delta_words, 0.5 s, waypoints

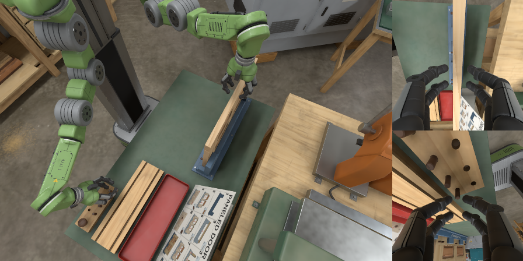R -365 910 144, 40 87 29, -57 -1 82, 18, tips 18 -17 147, 18 17 146, -18 17 147, -18 -17 147. L 158 615 457, 3 100 -2, 88 -4 -47, 35, tips 19 25 146, 18 -26 147, -18 -26 147, -18 25 147. Base. Camera 972, 1 91 42, 100 -1 0

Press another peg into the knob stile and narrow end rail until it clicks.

R right 2 down 10 away 1 tipaway 0 open 1t500499500m500500500r500500500 L right 0 close 1t500500500i500500500m500500500r500499500 B500500500
